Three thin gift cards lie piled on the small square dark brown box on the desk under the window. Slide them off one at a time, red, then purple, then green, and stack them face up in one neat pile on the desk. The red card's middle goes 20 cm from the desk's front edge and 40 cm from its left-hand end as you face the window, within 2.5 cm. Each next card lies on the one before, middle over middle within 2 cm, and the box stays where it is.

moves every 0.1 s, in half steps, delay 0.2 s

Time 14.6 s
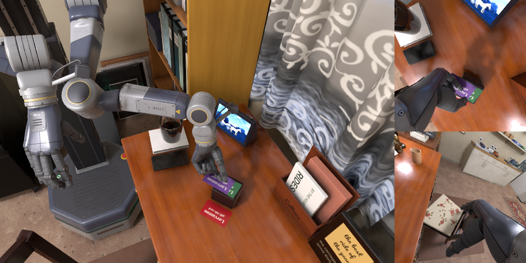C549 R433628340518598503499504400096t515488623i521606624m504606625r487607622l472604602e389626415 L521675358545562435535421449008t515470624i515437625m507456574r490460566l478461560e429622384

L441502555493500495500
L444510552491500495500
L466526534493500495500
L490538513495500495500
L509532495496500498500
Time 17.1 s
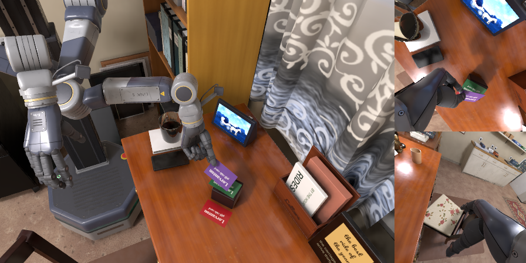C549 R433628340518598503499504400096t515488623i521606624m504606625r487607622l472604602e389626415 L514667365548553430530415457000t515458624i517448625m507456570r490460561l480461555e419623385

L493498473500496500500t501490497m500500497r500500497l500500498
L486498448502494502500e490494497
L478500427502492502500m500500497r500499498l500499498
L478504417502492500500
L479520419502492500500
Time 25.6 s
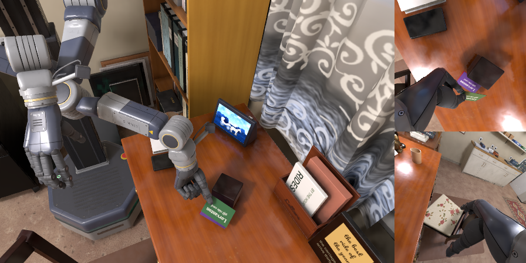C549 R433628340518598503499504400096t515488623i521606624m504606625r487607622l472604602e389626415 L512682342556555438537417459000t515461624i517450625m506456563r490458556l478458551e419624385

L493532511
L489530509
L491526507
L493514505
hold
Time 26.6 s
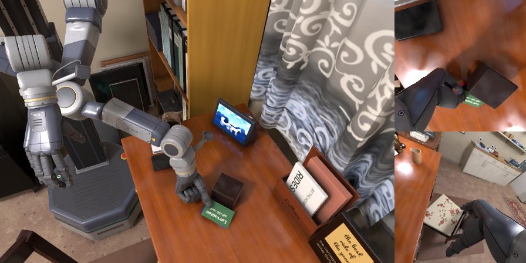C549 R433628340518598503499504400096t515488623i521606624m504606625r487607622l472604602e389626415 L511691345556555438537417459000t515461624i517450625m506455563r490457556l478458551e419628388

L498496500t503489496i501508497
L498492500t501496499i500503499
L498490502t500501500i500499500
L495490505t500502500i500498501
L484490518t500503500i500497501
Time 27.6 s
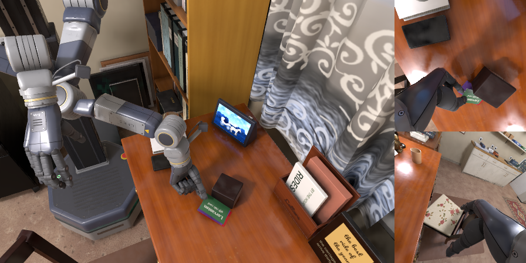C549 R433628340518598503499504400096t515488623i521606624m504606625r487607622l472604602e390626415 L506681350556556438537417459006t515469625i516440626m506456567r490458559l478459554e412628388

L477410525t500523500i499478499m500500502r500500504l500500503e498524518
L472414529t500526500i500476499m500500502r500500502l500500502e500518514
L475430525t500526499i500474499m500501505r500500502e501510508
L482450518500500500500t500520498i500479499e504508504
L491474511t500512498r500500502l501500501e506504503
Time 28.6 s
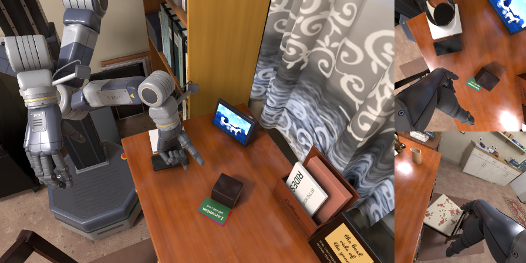C549 R433628340518598503499504400096t515488623i521606624m504606625r487607622l472604602e390626415 L499658357556556439537417459071t515512623i515396624m506457574r490460566l479461559e411634393

hold
hold
hold
hold
hold
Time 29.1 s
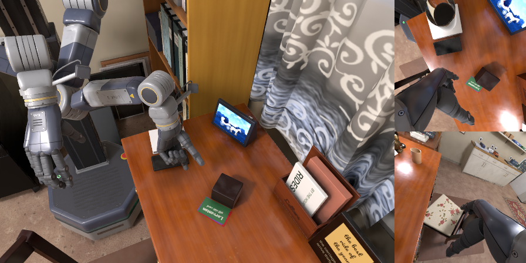C549 R433628340518598503499504400096t515488623i521606624m504606625r487607622l472604602e390626415 L499658357556556439537417459071t515512623i515396624m506457574r490460566l479461559e411634393

hold
hold
hold
hold
hold
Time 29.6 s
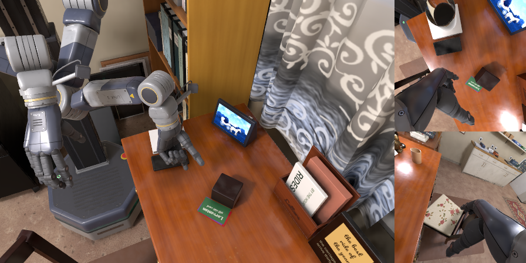C549 R433628340518598503499504400096t515488623i521606624m504606625r487607622l472604602e390626415 L499658357556556439537417459071t515512623i515396624m506457574r490460566l479461559e411634393

hold
hold
hold
hold
hold
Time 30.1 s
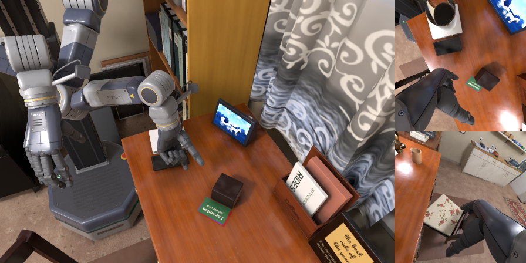C549 R433628340518598503499504400096t515488623i521606624m504606625r487607622l472604602e390626415 L499658357556556439537417459071t515512623i515396624m506457574r490460566l479461559e411634393

hold
hold
hold
hold
hold
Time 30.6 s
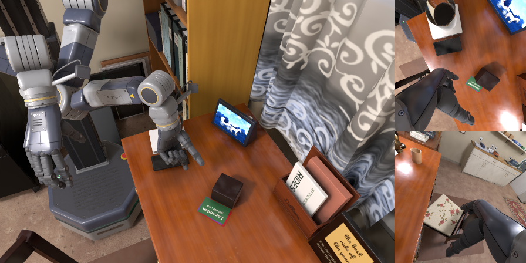C549 R433628340518598503499504400096t515488623i521606624m504606625r487607622l472604602e390626415 L499658357556556439537417459071t515512623i515396624m506457574r490460566l479461559e411634393

hold
hold
hold
hold
hold
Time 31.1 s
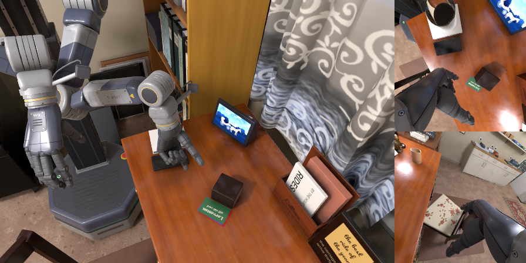C549 R433628340518598503499504400096t515488623i521606624m504606625r487607622l472604602e390626415 L499658357556556439537417459071t515512623i515396624m506457574r490460566l479461559e411634393

hold
hold
hold
hold
hold
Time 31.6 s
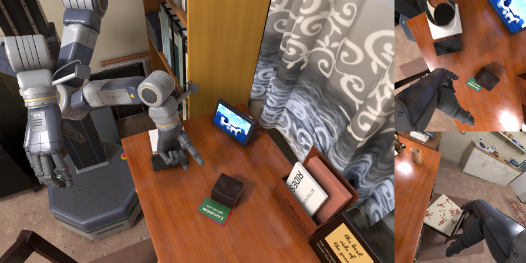C549 R433628340518598503499504400096t515488623i521606624m504606625r487607622l472604602e390626415 L499658357556556439537417459071t515512623i515396624m506457574r490460566l479461559e411634393

done
